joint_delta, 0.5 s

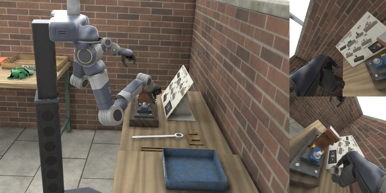R joints 24 23 -62 96 26 -53 -24, 486 51 172, 34 9 -94, 45 86 25, 14, tips 15 26 124, 15 66 125, 7 45 63, -11 42 56, -22 41 51. L joints 91 19 -46 119 39 -76 -34, 421 441 292, 34 23 -91, -94 4 -34, 26, tips 15 -18 124, 15 -75 125, 6 -44 74, -10 -40 66, -21 -39 60. Torso joints 681. Base. Camera -33 -1515 820, 26 90 -36, 96 -26 5

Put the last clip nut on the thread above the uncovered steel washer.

R265616497419397397653486t500510497i502489498m500500500r500500500l500500500 L500500500501500499500501t500500500i500500500m500500500r500500500l500500500 B500500500
